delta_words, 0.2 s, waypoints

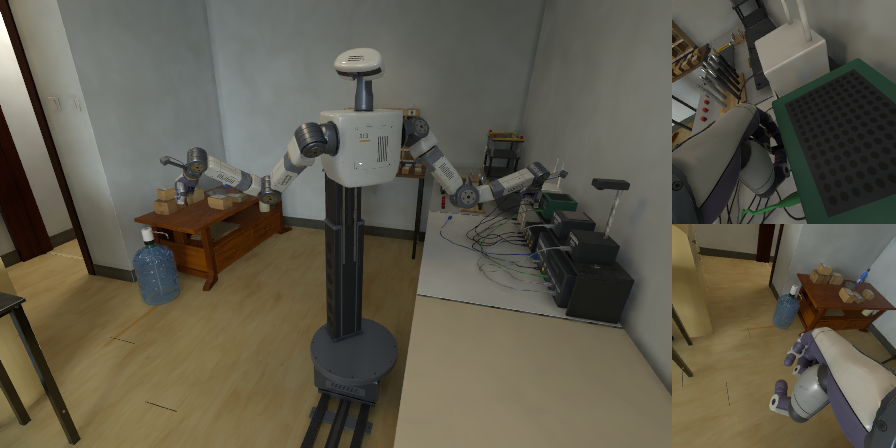R -623 435 1252, -28 94 -18, -54 0 84, 11, tips 17 28 106, 17 66 108, 7 43 74, -10 40 66, -21 39 59. L 917 539 1460, 21 98 -6, -26 -1 -97, 0, tips 13 -39 105, 18 -58 108, 7 -45 63, -10 -43 56, -22 -42 51. Base. Camera 719, 0 39 92, 100 1 0

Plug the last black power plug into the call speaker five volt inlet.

R right 3 up 2 near 1 tipaway 0 open 1t500500500i500500500m500500500r500500500l500500500 L right 10 near 7 tipaway 0t510473477i508531473m500500500r500500500l500500500 B500500500
